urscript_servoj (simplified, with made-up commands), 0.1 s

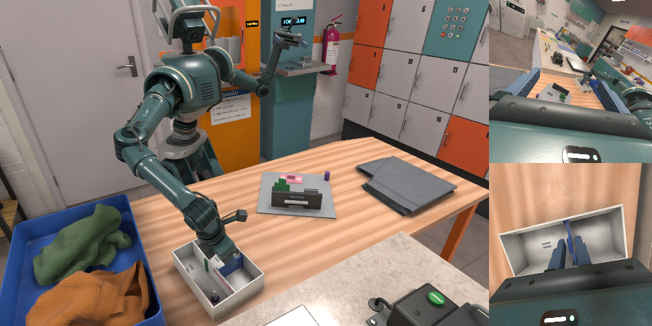R joints 44 79 -58 59 -70 71 -83, 410 -602 903, 19 27 -94, 82 -57 0, 19. L joints 42 42 16 115 -70 81 -3, 412 238 1337, 41 -91 -7, -89 -41 21, 110. Torso joints 452. Base. Camera 634 -1120 1536, -28 82 -50, 95 31 -2
right: servoj([0.7660, 1.3757, -1.0084, 1.0262, -1.2233, 1.2442, -1.4560])
right: rq_move(211)
left: servoj([0.7367, 0.7313, 0.2841, 2.0039, -1.2262, 1.4220, -0.0481])
left: rq_move(0)
set_torso([0.452])
set_base([0.000, 0.000, 0.0000])

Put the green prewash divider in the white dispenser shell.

right: servoj([0.7704, 1.3812, -1.0063, 1.0331, -1.2256, 1.2501, -1.4503])
